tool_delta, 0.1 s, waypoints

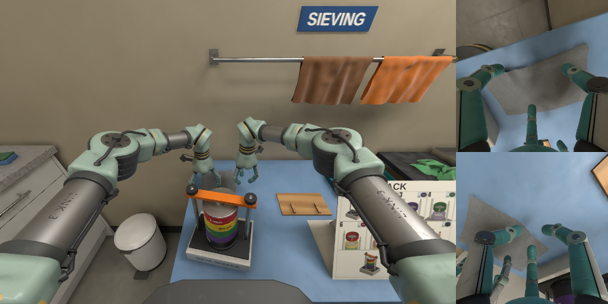R 68 518 511, -2 100 0, 19 0 -98, 39, tips 0 -27 147, 24 13 147, -24 14 146. L -103 545 517, -1 100 1, -24 -1 97, 103, tips 0 61 147, 51 -29 147, -51 -30 147. Base. Head 0 36. Camera 1402, 0 59 81, 100 0 0

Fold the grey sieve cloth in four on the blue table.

R495497502500500495499t500499500i500500500m500500500 L503501498500500511491t500495500i496502500m504503500 B500500500 E500499
